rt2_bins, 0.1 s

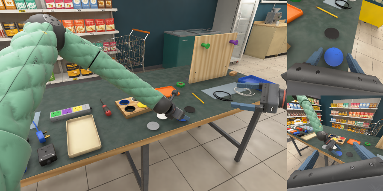R 782 -77 246, 20 96 -20, 95 -14 27, 110. L 867 134 27, 68 -38 -63, -50 -87 0, 76. Camera 146 37 550, 79 36 -50, 41 -91 0

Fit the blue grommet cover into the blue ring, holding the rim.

0 128 128 128 128 128 128 0 128 128 126 128 128 128 79
